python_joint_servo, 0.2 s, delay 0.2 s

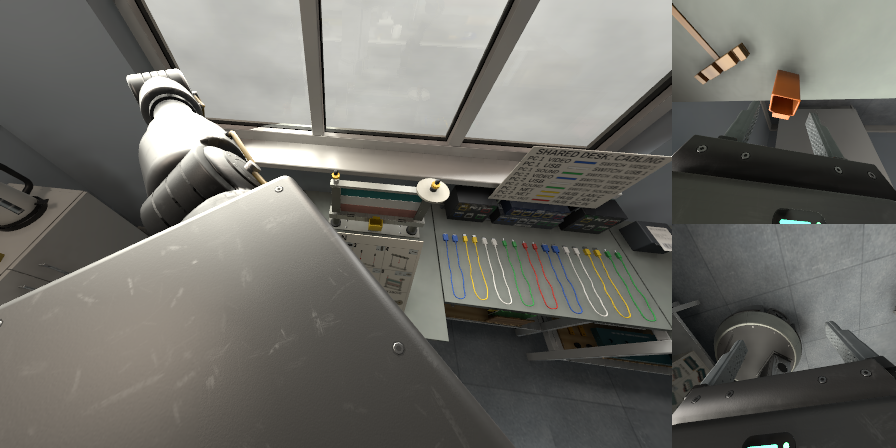R joints 14 48 -117 80 7 -31 149, 59 -402 654, 0 0 -100, -71 -71 1, 110. L joints 28 87 -124 99 -6 -28 -146, 3 668 863, -17 29 -94, -87 -50 0, 65. Torso joints 927. Base. Head 55 57. Camera 90 58 1610, 32 45 -83, 82 -58 0
right.servo_j([0.242, 0.831, -2.044, 1.396, 0.127, -0.542, 2.604])
right.gripper.move(0.110)
left.servo_j([0.495, 1.524, -2.156, 1.728, -0.107, -0.490, -2.541])
left.gripper.move(0.065)
torso.move(0.927)
base.move(0.000, 0.000, 0.000)
head.move(0.957, 0.988)

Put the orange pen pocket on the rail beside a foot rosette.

right.servo_j([0.242, 0.832, -2.044, 1.398, 0.126, -0.543, 2.604])
left.servo_j([0.472, 1.482, -2.171, 1.675, -0.071, -0.474, -2.534])
